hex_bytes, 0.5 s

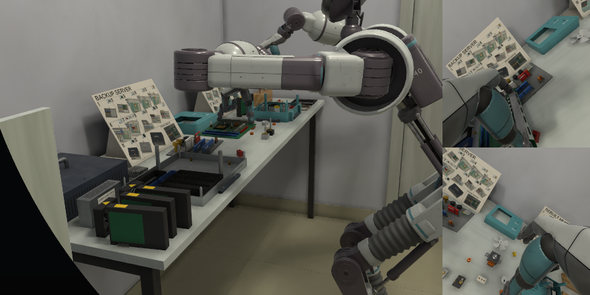R 198 269 2073, 0 100 0, -92 -1 39, 119, tips 21 -14 152, 30 130 154, 6 130 154. L 38 402 1712, -3 100 -7, 89 -1 -45, 80, tips 22 10 153, 21 -126 154, 9 -56 79. Base. Camera 1325, -1 29 96, 100 4 0

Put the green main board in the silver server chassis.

8008008008008008000008008008008008008008008008003066C48607F6772771743800800800800800800800800800800800800
